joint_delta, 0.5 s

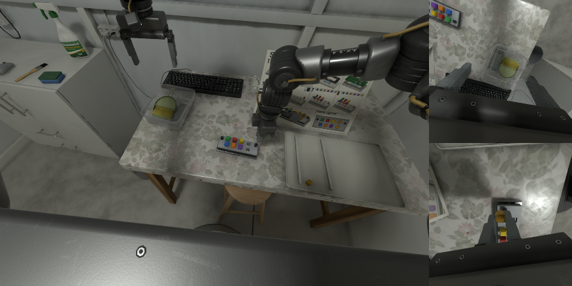R joints 100 16 -114 99 -68 6 78, 514 -129 86, 0 0 -100, -100 -8 0, 19. L joints 129 18 -127 80 -75 40 145, 588 235 325, 0 0 -100, 0 100 0, 110. Torso joints 669. Base. Camera 121 7 602, 56 5 -83, 10 -100 0

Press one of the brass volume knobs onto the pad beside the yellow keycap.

R475450502465505490503481 L499502501502501498501500 T501 B500500500
